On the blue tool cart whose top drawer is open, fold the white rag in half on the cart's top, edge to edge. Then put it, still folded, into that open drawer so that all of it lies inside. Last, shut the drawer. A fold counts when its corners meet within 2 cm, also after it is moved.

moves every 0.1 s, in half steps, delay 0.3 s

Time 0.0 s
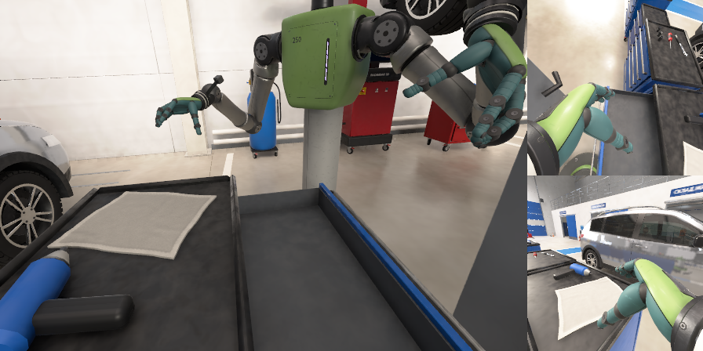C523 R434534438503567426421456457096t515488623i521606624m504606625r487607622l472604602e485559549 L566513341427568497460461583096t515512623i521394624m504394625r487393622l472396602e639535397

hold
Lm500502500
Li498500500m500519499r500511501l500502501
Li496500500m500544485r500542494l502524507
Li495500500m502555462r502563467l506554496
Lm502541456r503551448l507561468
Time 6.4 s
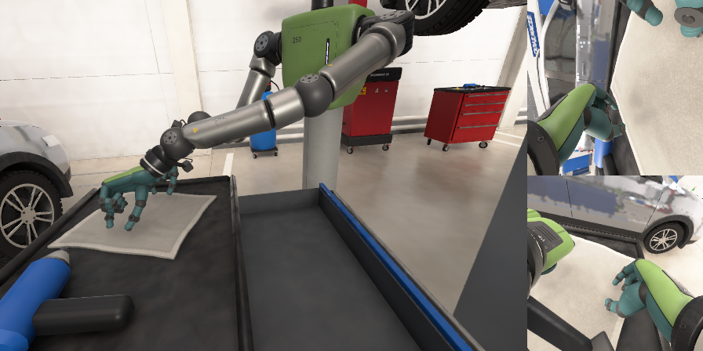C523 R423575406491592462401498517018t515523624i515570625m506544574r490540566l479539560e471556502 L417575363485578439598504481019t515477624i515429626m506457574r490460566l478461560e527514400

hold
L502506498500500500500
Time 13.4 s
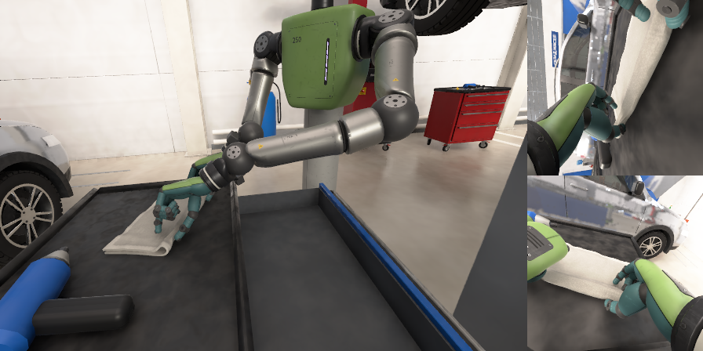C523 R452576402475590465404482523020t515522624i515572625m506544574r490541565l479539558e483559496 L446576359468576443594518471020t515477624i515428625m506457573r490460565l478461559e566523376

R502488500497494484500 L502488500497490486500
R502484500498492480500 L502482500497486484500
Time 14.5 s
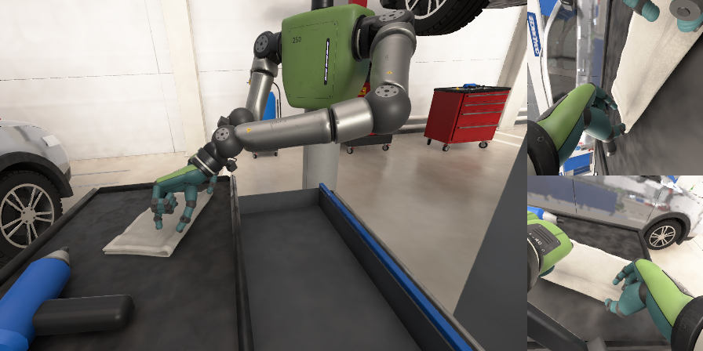C523 R453572402491592462401498517019t515523624i515571625m506544574r490541566l479539559e483559497 L447572358485577438598504481019t515477624i515429625m506457574r490460566l478461559e561519375

Le505552535
Le503550538
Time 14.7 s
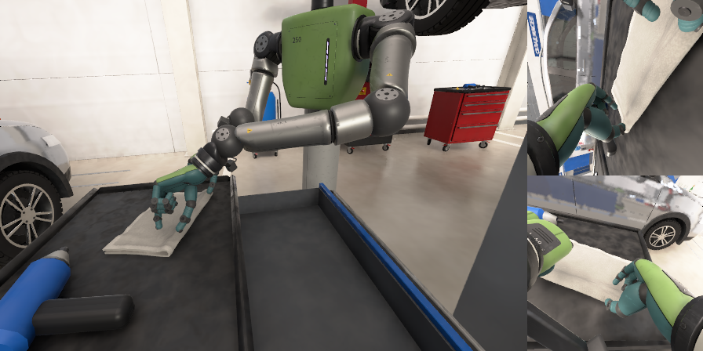C523 R453572402491592462401498517019t515523624i515571625m506544574r490541566l479539559e483559497 L447572358485577438598504481019t515477624i515429625m506457574r490460566l478461559e561523377

L498500500e500548540
Le496548546
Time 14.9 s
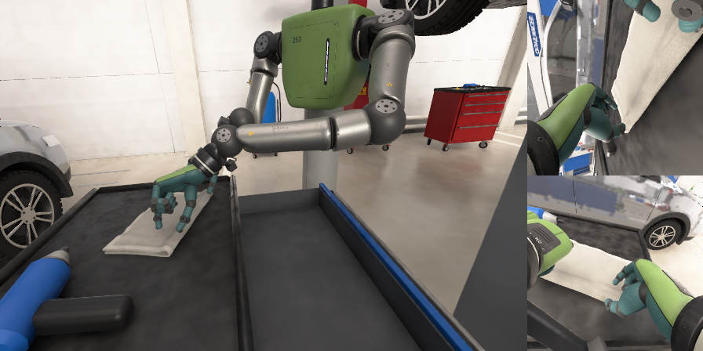C523 R453572402491592462401498517019t515523624i515571625m506544574r490541566l479539559e483559497 L447572358485578439598504481019t515477624i515429625m506457574r490460566l478461559e562529381

L500498500e496546548
Le494542550
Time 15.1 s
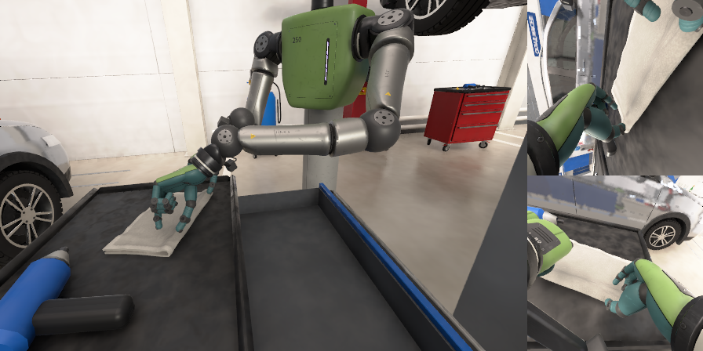C523 R453572402491592462401498517019t515523624i515571625m506544574r490541566l479539559e483559497 L447572358485578439598504480019t515477624i515429625m506457574r490460566l478461559e562534385

L500500498e489538551
Le491526539
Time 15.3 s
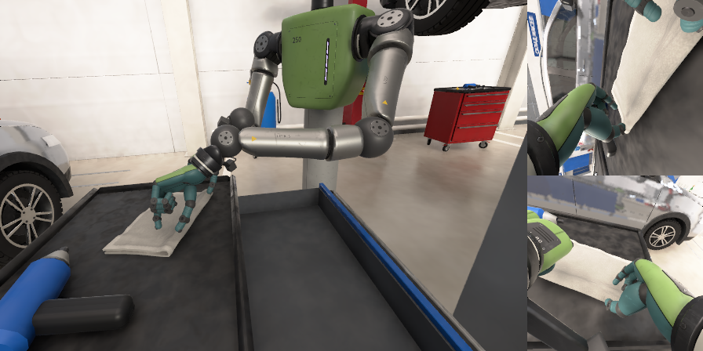C523 R453572402491592462401498517019t515523624i515571625m506544574r490541566l479539559e483559497 L447572359485578439598504480019t515477624i515429625m506457574r490460566l478461559e561539390

hold
hold
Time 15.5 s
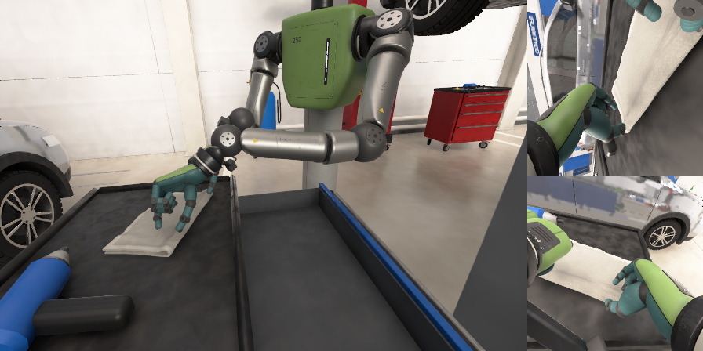C523 R453572402491592462401498517019t515523624i515571625m506544574r490541566l479539559e483559497 L447572358485578439598504480019t515477624i515429625m506457574r490460566l478461559e560543396

hold
R508506495500498500500 L510504495500498500500
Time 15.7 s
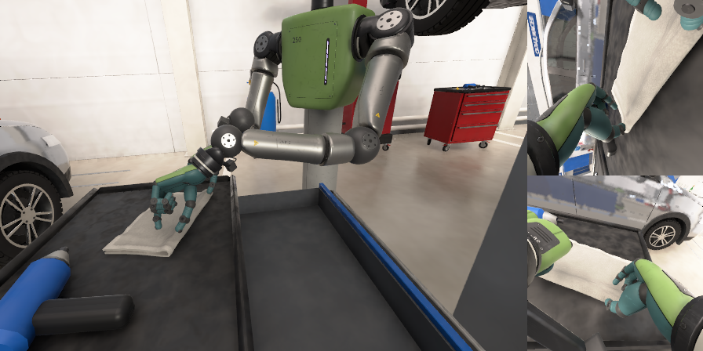C523 R453572402491592462401498517019t515523624i515571625m506544574r490541566l479539559e483559497 L447572358485578439598504480019t515477624i515429625m506457574r490460566l478461559e560544398

R515512489 L519512490502496502500
R515522489 L517522489
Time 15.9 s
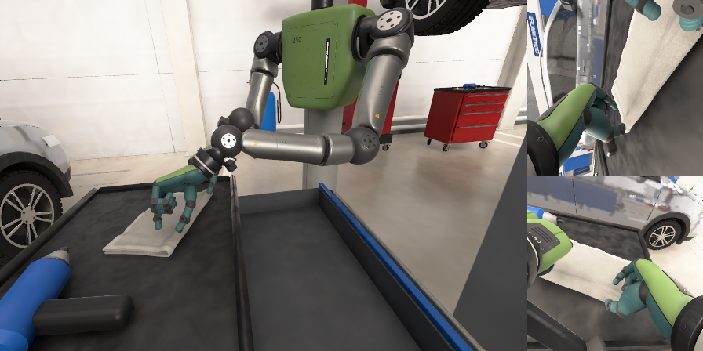C523 R453572402491592462401498517019t515523624i515571625m506544574r490541566l479539559e483559497 L447572358485577439598504480019t515477624i515429625m506457574r490460566l478461559e560544398

R508530495500498500500 L511530493500498500500
R504532498e499502508 L506530497
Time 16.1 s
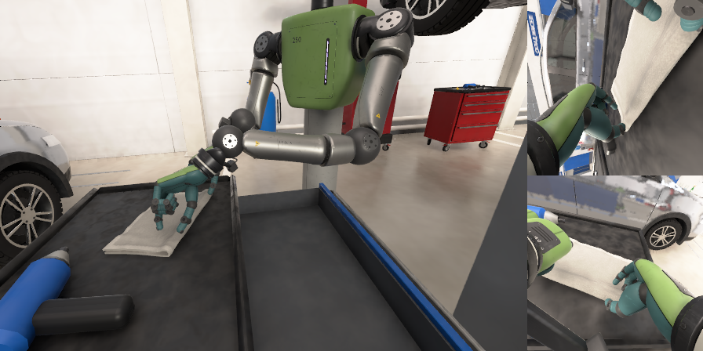C523 R455573401492592462401498516019t515523624i515571625m506544574r490541566l479539559e483559496 L449573357485578439598504482019t515477624i515429625m506457574r490460566l478461559e561545398

R502526500 L502524500
R500514500 L500514502
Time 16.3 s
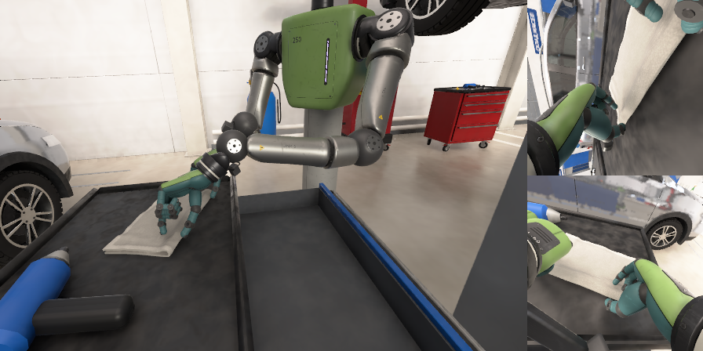C523 R456576400492592462401498516019t515523624i515571625m506544574r490541566l479539559e484560497 L450577356485578439598505483019t515477624i515429625m506457574r490460566l478461559e563546398

hold
hold
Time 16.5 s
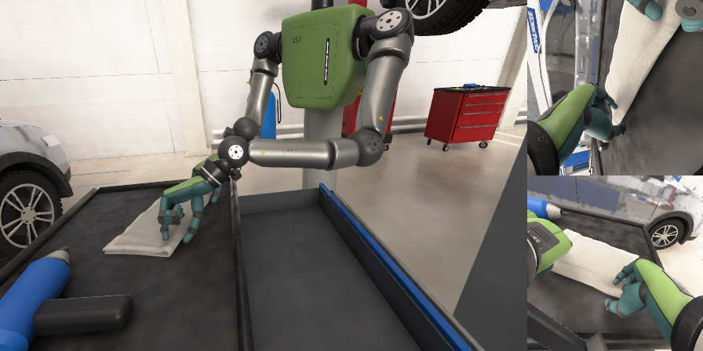C523 R456579400491592461401497516019t515523624i515570625m506544574r490541566l479539559e484560497 L451579356486578439598505483019t515477624i515429625m506457574r490460566l478461559e563546399

R502510500t500502500i500499500 L500506500t500498500i500502500
Rt500504500i500496500 Lt500496500i500504500
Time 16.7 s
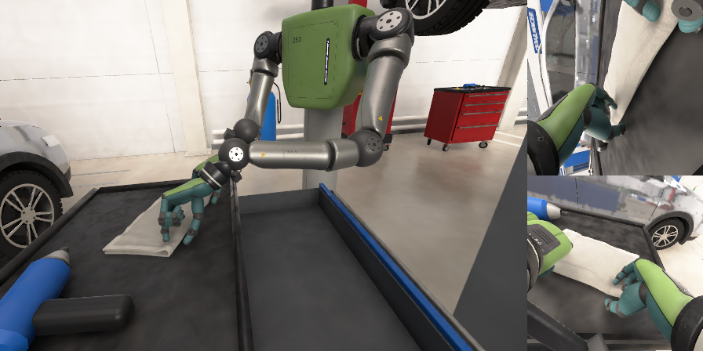C523 R456579400491592461401497516019t515523624i515570625m506544574r490541566l479539559e484560497 L451580357485577438598505483019t515477624i515429625m506457574r490460566l478461559e563547399

R502508500t500504500 Lt500496500i500504500
Rt500504500 L500506498t500496500i500505500
Rt500504500i500496500 Lt500496500i501505500
Rt500504500 Lt500496500i501506500
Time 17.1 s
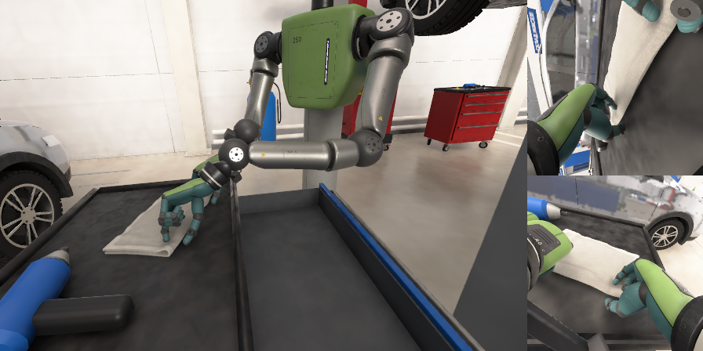C523 R456579400491592461401497516016t515526624i515569625m506544574r490541566l479539559e484560497 L450580357485577438598505483016t515475624i514430625m506457574r490460566l478461559e563547399

Rt500504500i500496500 Lt500496500i501506500
Rt500504500 Lt500496500i501507500
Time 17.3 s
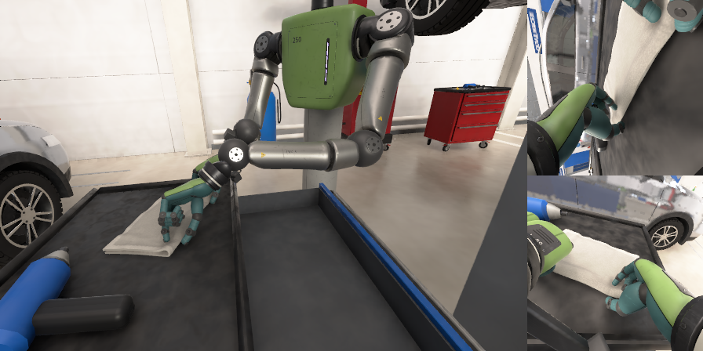C523 R456579400491592461401497515013t515528624i516568625m506544574r490541566l479539559e484560497 L450580357485577438598505483013t515473624i515432626m506457574r490460566l478461559e563547399

Rt500504500i500496500 Lt500496500i501507499
R502508500t500504500 Lt500496500i501508499
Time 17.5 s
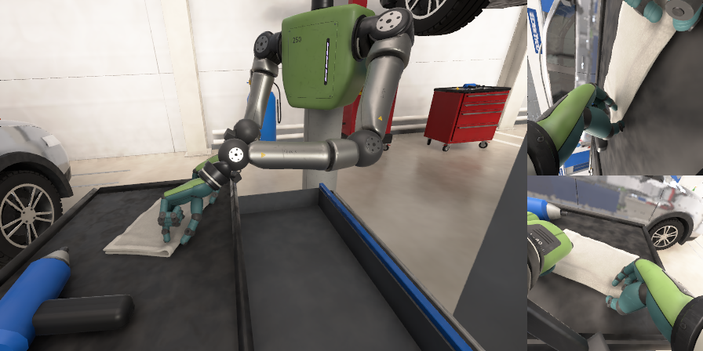C523 R456579400491592461401497515010t515530624i516566625m506544574r490541566l479539559e484560497 L450580357485577438598505483010t515470624i515434626m506457574r490460566l478461559e563547399

Rt500504500i500496500 Lt500496500i501508499
Rt500504500i500496500 Lt500496500
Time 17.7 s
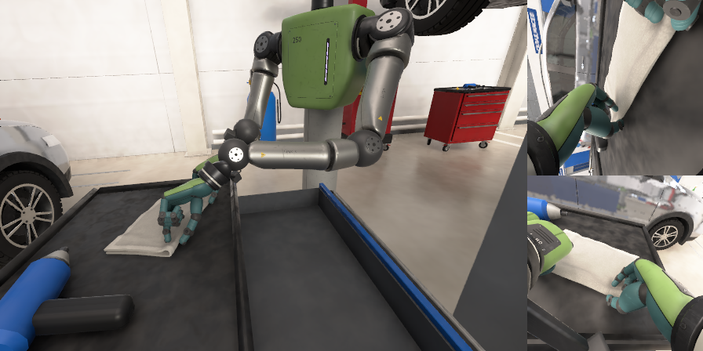C523 R456579400491592461401497515007t515533624i516565625m506544574r490541566l479539559e484560497 L450579357485577438598505482007t515468624i515436626m506457574r490460566l478461559e563547399

Rt500504500i500495500 Lt500496500i501506500
Rt499505500i499500500 Lt500496500i501506500
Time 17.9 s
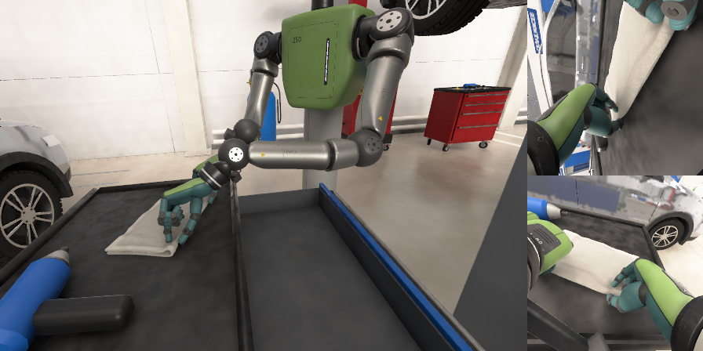C523 R456579400491592461401497515004t515535624i516564625m506544574r490541566l479539559e484560497 L450579357485577438598505482003t515466624i515439626m506457574r490460566l478461559e563547399

Rt499505500 Lt500495500i501507499
Rt499506500 Lt500494500i501509498
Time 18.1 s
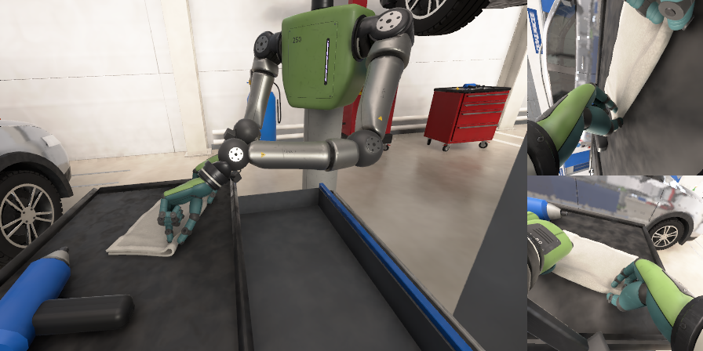C523 R456579400491592461401497515002t516536625i516563626m506544574r490541566l479539559e484560497 L450579357485577438598505482000t515464625i516441626m506457574r490460566l478461559e563547399

Rt499507500 Lt500493500i501504499
R500506502t500507499 L502506498t500491499
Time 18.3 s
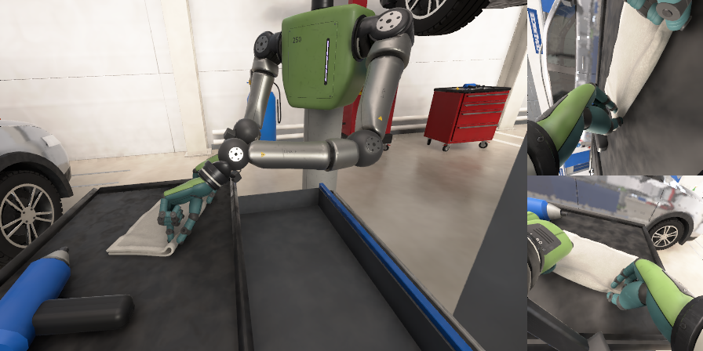C523 R456578400491592461401497515000t516538625i516562626m506544574r490541566l479539559e484560497 L450579357485577438598505482000t515463625i516443627m506457574r490460566l478461559e563547399

R500494502i500498499 L502494498500498498500t501487495i502515495
R500476500t502520492i503481494m500500498r500500499l500500499 L502476498t503473487i506530487m500500497r500500498l501500498
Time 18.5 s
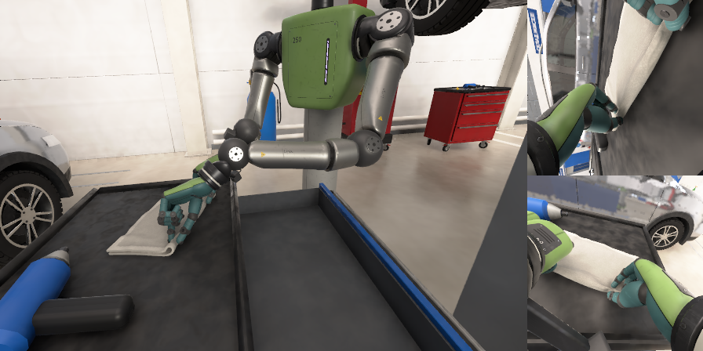C523 R456578400491592461401497515000t515540625i516563626m506544574r490541566l479539559e484560497 L450579357485577438598505482000t515462626i516443627m506457574r490460566l478461559e563547399

R502452500502498500500t504532484i506468486m500500497r500500497l501500497 L504452498500498500500t505462478i509542476r500500497
R502434500500496500500t505539478i507461480m500500497 L506432497502496500500t505459477i509542475m500500497l501500497
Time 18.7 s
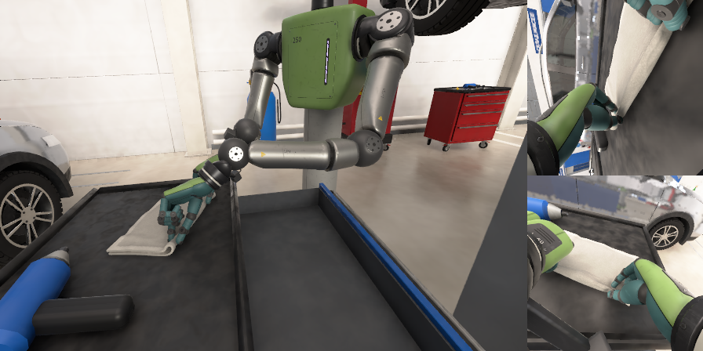C523 R456578400491592461401497515000t515542626i516564626m506544574r490541566l479539559e484560497 L450579357485577438598505483000t515460626i516442627m506457574r490460566l478461559e563547399

R504422498500494500500m500500497r500500497l501501497e482486474 L510420497504496500500m500500497r500500497
R508414497502494502500m500500497r500500497l501500497e479482468 L514412497506496501500m500500497r500500497l500500498e506470458
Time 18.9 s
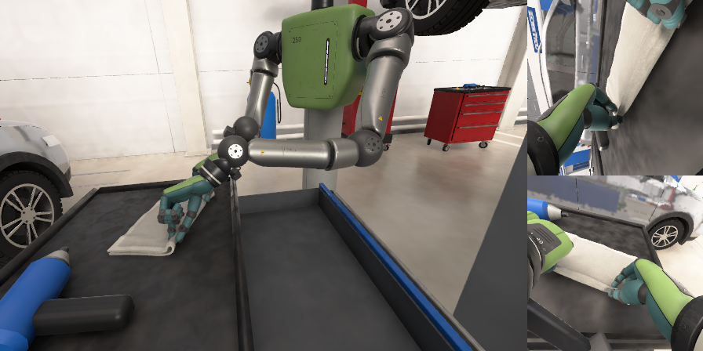C523 R456575400492592462401497515000t515545625i516562625m506544573r490541565l479539559e484559496 L451576357486577438599505483000t515461625i516445626m506457573r490460565l479461558e563546398

R512410497502496504500m500500497l500500498e483480462 L520410496508496503500m500500497l500500498e510466455
R514410497502496504500m500500497r499500497l500500498e486478459 L523408494508496503500m500500497r500500497l500500498e505470464
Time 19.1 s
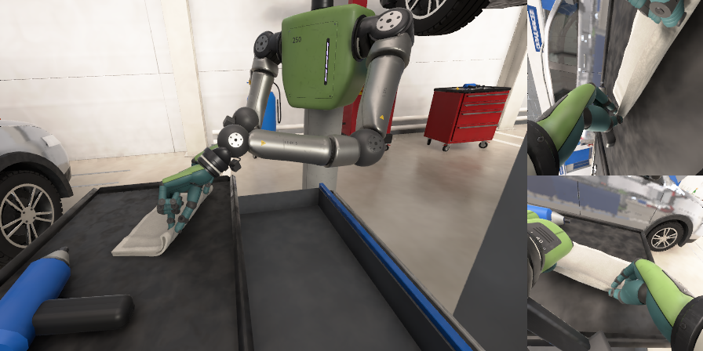C523 R457567400492592461401497513000t515545625i516561625m506544571r490541563l479539557e482558493 L452567356487578439599505485000t515460625i516445626m506457571r490460563l479461557e563544396

R512416499502496504500m500500497r499500497l500500498e486476459 L522416496508496501500m500500497l500499498
R510424497500496504500m500500497l500501498 L520424496506496501500m500500497r500499497l500499498
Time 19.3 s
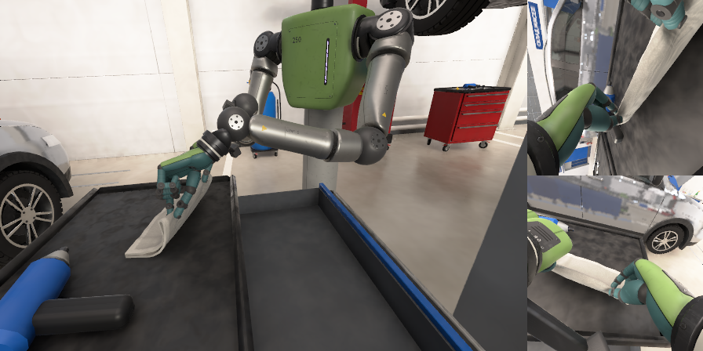C523 R458557400492592462401496511000t515545625i516561626m506544569r491541561l479539555e480556489 L454558356487579440599506487000t515460625i516445626m506457569r490460561l479460556e564541391

R508444497500496502500m500500497r500501498l500501498 L516444495504496502500m500500497l500499498
R504466498m500500497r500501498e510492479 L508464497m500499498l500499498
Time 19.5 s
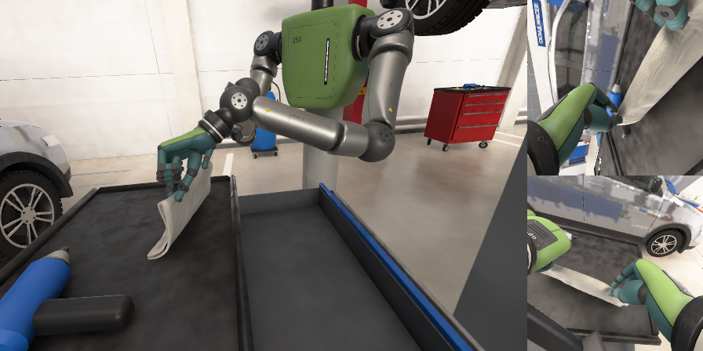C523 R459548400491592462401495510000t515545625i516561626m507544567r490540560l479539554e479553484 L456548356487581443599508488000t515460625i516445626m506457567r490460559l479460554e564538388

R502482500m500501498l500501499e513498487 L504482498502500500500t506459477m500499498r499499499
Rr500501499e506500497 Lm500499499l500499499
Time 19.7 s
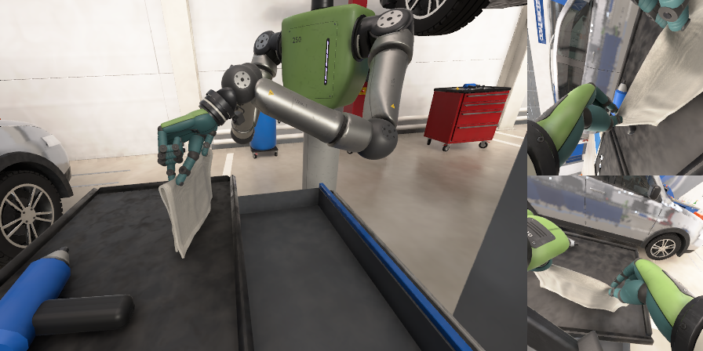C523 R460540399491592462401493508000t515545625i516561626m507544565r490540558l479540553e478551481 L458540356487582444599509490000t515460625i516445626m506457565r490459558l479460553e564536386

Rl500501499 Lr499499499
Rr500502499 Lr500499499
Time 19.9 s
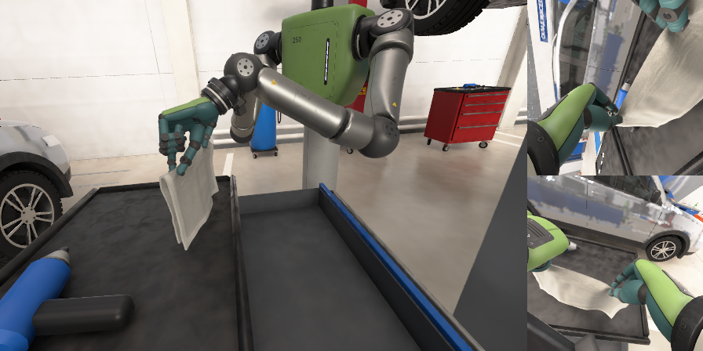C523 R461537399491592462400494507000t515545625i516561626m507544564r490541557l478540552e479551479 L459537355487582445599509490000t515460625i516445626m506456564r491459557l478459552e564535386

Lr500498499
hold
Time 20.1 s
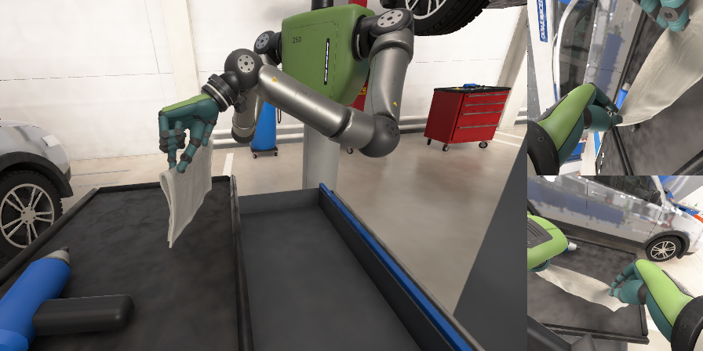C523 R461537399491592462400493508000t515545625i516561626m507545563r490542557l478541551e480551479 L459537355487583445599509490000t515460625i516445626m506455563r490458557l478458551e564535386

R508500499500498502500 L512500501502498500500r500499500
R522500500500494502500e516506497 L530500501504494500500
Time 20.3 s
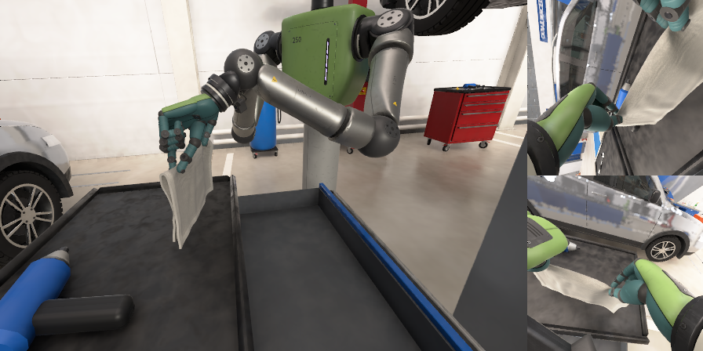C523 R461537399491592462401493508000t515545625i516561626m507545563r490543556l478541551e480551479 L459537355487583445599509490000t515460625i516445626m506455563r490458556l478458551e564535386

R542498500500490500500e534510497 L554500499506490499500
R558498499500488500500e545512496 L577500497510488499500
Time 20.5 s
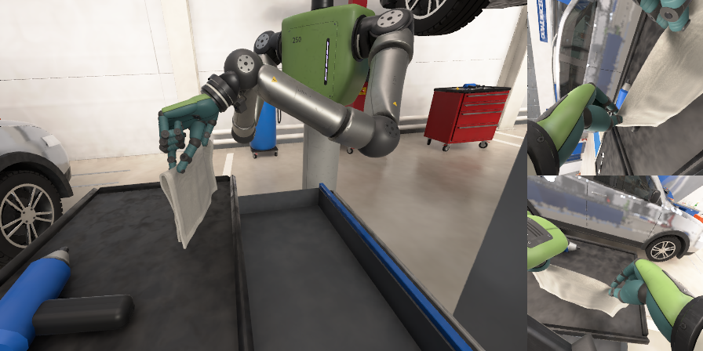C523 R461537399491592462401493507000t515545625i516561626m507545563r490543556l478542551e480551480 L459537355487583445599509490000t515460625i516445626m506455563r490457556l478458551e565536386

R570500498502486500500e549512496 L591500498512486501500
R574502501502484500500e548512498 L598502499512484501500
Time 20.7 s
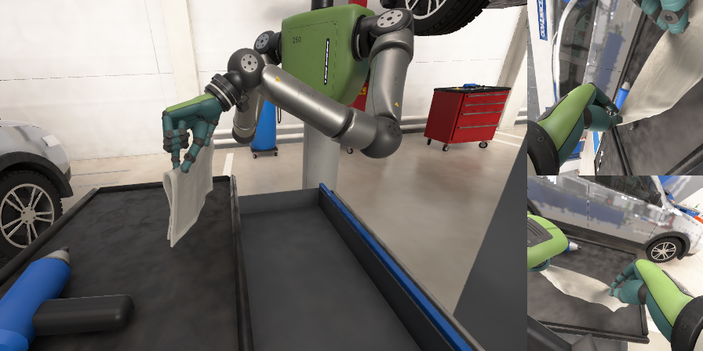C523 R464537399492592462400493505000t515545625i516561626m507545563r490543556l478542551e483552479 L464537356488584446599510493000t515460625i516445626m506455563r490457556l478458551e568537385

R572520500500486500500e523512512 L594520500514484499500
R564544500500488500500e490510523 L582542499514488499500
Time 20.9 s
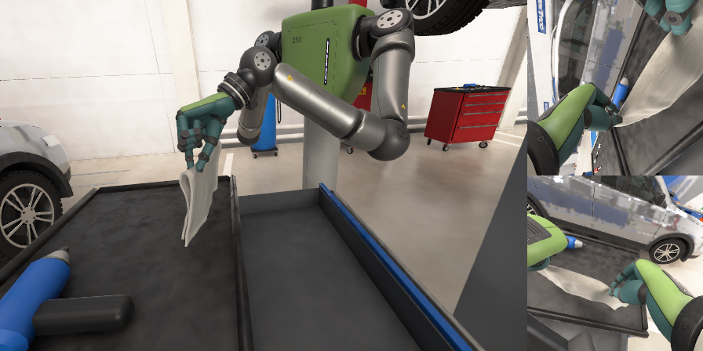C523 R471537399493592461400493500000t515545625i516561626m507545563r490543556l478542551e489553479 L473537356491586449600510498000t515460625i516445626m506455563r490457556l478458551e576539385

R544570502502492498500e465510535 L556570499510492499500
R526590502502496498500e472514548 L530590501508496501500
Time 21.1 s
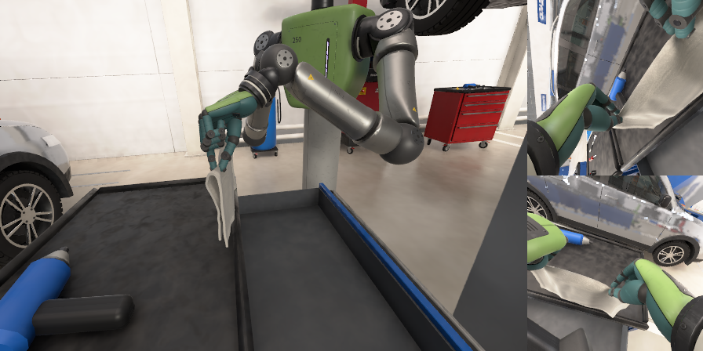C523 R480537399496592462400493494000t515545625i516561626m507545563r490543556l478542551e492555480 L484538356493588453599511505000t515460625i516445626m506455563r490457556l478458551e584542386

R514604503e493522556 L516602501506498501500
R512604503e497520552 L512600501504500500500
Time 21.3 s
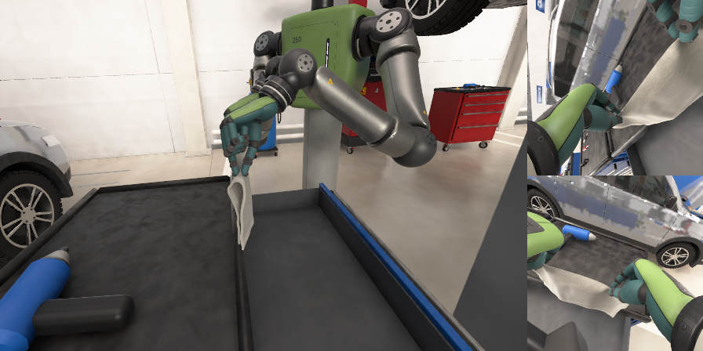C523 R486543399497592462401492490000t515545625i516561626m507545563r490543556l478542551e488556483 L492543356495590457599510509000t515460625i516445626m506455563r490457556l478458551e592545389

R518596504e498516542 L518596502504500498500
R528588504e511514535 L528590502
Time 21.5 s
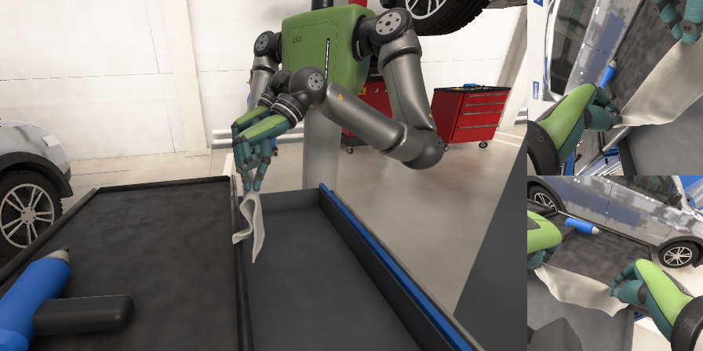C523 R488554399497593462401493489000t515545625i516561626m507545563r490543556l478542551e487558489 L494554356495591459599510511000t515460625i516445626m506455563r490457556l478458551e597548393

R543576508e524514526 L542576506502500500500
R555566509500498498500 L553568509
